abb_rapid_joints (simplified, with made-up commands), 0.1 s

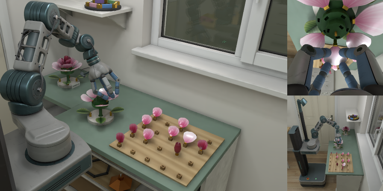R joints -77 56 30 104 43 43 24, 498 129 155, 12 -49 -86, 82 -44 36, 34, tips 0 -26 157, 26 0 158, 0 28 158, -27 0 157. Torso joints 579. Base. Camera -369 -664 771, 73 51 -47, 59 -81 4
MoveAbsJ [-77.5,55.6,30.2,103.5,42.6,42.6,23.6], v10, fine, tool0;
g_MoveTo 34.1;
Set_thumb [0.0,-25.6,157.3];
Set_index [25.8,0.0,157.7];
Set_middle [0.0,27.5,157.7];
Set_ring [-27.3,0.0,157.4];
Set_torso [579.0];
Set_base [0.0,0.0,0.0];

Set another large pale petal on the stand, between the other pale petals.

MoveAbsJ [-77.7,55.5,31.2,103.6,41.9,41.9,24.8], v60, fine, tool0;
g_MoveTo 19.4;
Set_thumb [0.0,-0.7,143.7];
Set_index [-9.1,0.0,135.8];
Set_middle [0.0,-9.3,135.8];
Set_ring [8.5,0.0,136.4];
Set_base [0.1,0.0,0.0];
